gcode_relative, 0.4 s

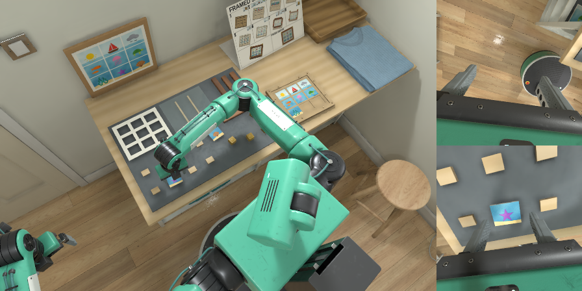R 457 86 60, 0 -1 -100, -22 -98 1, 69. L 423 524 266, 0 0 -100, 0 -100 0, 110. Base. Camera 75 247 1188, 29 -30 -91, -67 -74 3

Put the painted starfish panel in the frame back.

T1 G91 G1 X0.7 Y3.3 Z-6.0 A-0.2 B0.1 C0.0 S68.6
T2 G91 G1 X-0.1 Y-0.4 Z0.3
